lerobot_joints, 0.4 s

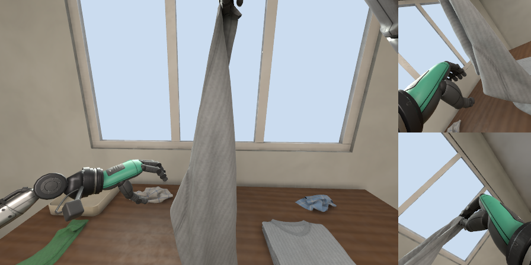R joints 120 14 -53 86 26 -92 41, 505 -30 1605, 83 -12 -55, 56 9 82, 0, tips 17 37 125, 21 52 126, 5 50 126, -12 47 121, -28 49 109. L joints 36 64 -25 115 99 -35 -24, 519 156 1166, 42 -48 -77, -49 59 -64, 62, tips 15 -8 124, 21 -86 125, 4 -85 125, -13 -86 122, -27 -88 109. Torso joints 330. Base. Head 3 12. Camera 116 5 1437, 97 5 -25, 5 -100 0
{"right_j1.pos": 120.1, "right_j2.pos": 14.2, "right_j3.pos": -52.9, "right_j4.pos": 85.7, "right_j5.pos": 26.0, "right_j6.pos": -92.0, "right_j7.pos": 40.7, "right_grip.pos": 0, "right_thumb_x.pos": 16.5, "right_thumb_y.pos": 37.4, "right_thumb_z.pos": 125.2, "right_index_x.pos": 21.3, "right_index_y.pos": 51.7, "right_index_z.pos": 126.1, "right_middle_x.pos": 5.4, "right_middle_y.pos": 50.0, "right_middle_z.pos": 125.9, "right_ring_x.pos": -12.4, "right_ring_y.pos": 47.2, "right_ring_z.pos": 121.2, "right_little_x.pos": -27.6, "right_little_y.pos": 48.9, "right_little_z.pos": 109.4, "left_j1.pos": 36.1, "left_j2.pos": 63.8, "left_j3.pos": -25.0, "left_j4.pos": 114.8, "left_j5.pos": 98.9, "left_j6.pos": -34.6, "left_j7.pos": -24.5, "left_grip.pos": 65, "left_thumb_x.pos": 14.9, "left_thumb_y.pos": -7.9, "left_thumb_z.pos": 123.9, "left_index_x.pos": 20.8, "left_index_y.pos": -85.5, "left_index_z.pos": 125.2, "left_middle_x.pos": 4.1, "left_middle_y.pos": -85.1, "left_middle_z.pos": 125.4, "left_ring_x.pos": -12.6, "left_ring_y.pos": -86.1, "left_ring_z.pos": 121.7, "left_little_x.pos": -27.4, "left_little_y.pos": -88.0, "left_little_z.pos": 109.4, "t1.pos": 330.3, "forward.pos": 0.0, "left.pos": 0.0, "turn_left.pos": 0.0, "pan.pos": 2.9, "tilt.pos": 12.0}

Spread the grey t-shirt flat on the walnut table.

{"right_j1.pos": 120.2, "right_j2.pos": 14.1, "right_j3.pos": -52.9, "right_j4.pos": 85.7, "right_j5.pos": 26.0, "right_j6.pos": -92.0, "right_j7.pos": 40.7, "right_grip.pos": 0, "right_thumb_x.pos": 21.5, "right_thumb_y.pos": 82.5, "right_thumb_z.pos": 98.4, "right_index_x.pos": 18.1, "right_index_y.pos": 24.3, "right_index_z.pos": 111.9, "right_middle_x.pos": 4.9, "right_middle_y.pos": 36.5, "right_middle_z.pos": 118.2, "right_ring_x.pos": -12.4, "right_ring_y.pos": 47.0, "right_ring_z.pos": 121.1, "right_little_x.pos": -27.6, "right_little_y.pos": 48.9, "right_little_z.pos": 109.4, "left_j1.pos": 35.9, "left_j2.pos": 66.3, "left_j3.pos": -21.9, "left_j4.pos": 113.8, "left_j5.pos": 105.2, "left_j6.pos": -39.3, "left_j7.pos": -25.5, "left_grip.pos": 65, "left_thumb_x.pos": 15.3, "left_thumb_y.pos": -7.1, "left_thumb_z.pos": 124.2, "left_index_x.pos": 20.7, "left_index_y.pos": -85.5, "left_index_z.pos": 125.2, "left_middle_x.pos": 4.1, "left_middle_y.pos": -85.3, "left_middle_z.pos": 125.4, "left_ring_x.pos": -12.2, "left_ring_y.pos": -85.5, "left_ring_z.pos": 121.6, "left_little_x.pos": -27.6, "left_little_y.pos": -88.5, "left_little_z.pos": 109.4, "t1.pos": 330.4, "forward.pos": 0.0, "left.pos": 0.1, "turn_left.pos": 0.0, "pan.pos": 2.9, "tilt.pos": 12.0}
